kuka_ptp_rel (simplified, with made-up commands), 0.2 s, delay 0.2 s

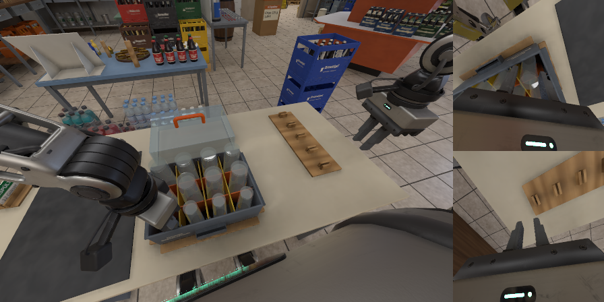R joints 80 109 -75 124 -84 92 -58, 256 -453 172, 1 0 -100, 96 -29 0, 22. L joints 118 21 -124 137 92 -56 64, 256 81 100, 1 0 -100, 69 73 0, 42. Torso joints 393. Base. Head -19 50. Camera 113 -25 461, 60 -20 -77, -32 -95 0

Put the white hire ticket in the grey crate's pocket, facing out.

L: PTP_REL {A1 4.07, A2 3.82, A3 4.34, A4 0.20, A5 8.03, A6 -3.81, A7 -5.95}
